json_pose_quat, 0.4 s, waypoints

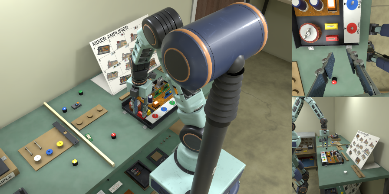R 396 -84 943, 0 -1 -100, -97 -24 0, 36. Base. Camera -273 573 1904, 51 -53 -68, -72 -70 1
{"arm": {"position": [0.396, -0.084, 0.943], "rotation": [0.004, 0.787, -0.617, 0.005], "gripper": 0.036}, "base": [0.000, 0.000, 0.000]}

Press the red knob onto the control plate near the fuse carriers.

{"arm": {"position": [0.422, 0.047, 0.931], "rotation": [0.003, 0.845, -0.535, 0.000]}}
